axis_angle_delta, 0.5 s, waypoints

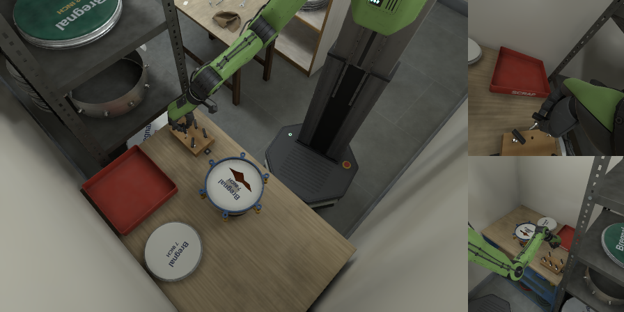R 536 -396 164, -1 1 -100, 72 -69 -1, 6, tips 15 36 124, 24 56 126, 6 57 125, -10 43 56. Base. Camera 944 79 1116, -38 -25 -89, -55 84 0

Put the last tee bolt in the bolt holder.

position: -1.9 -2.9 -4.8; rotation: -0.18 -0.38 -0.91 1.5; gripper: 0.0; thumb: 0.1 1.0 -0.3; index: -0.1 -0.6 -0.2; middle: 0.0 -0.4 -0.1; ring: 0.0 0.0 0.0
base: 0.0 0.0 0.0
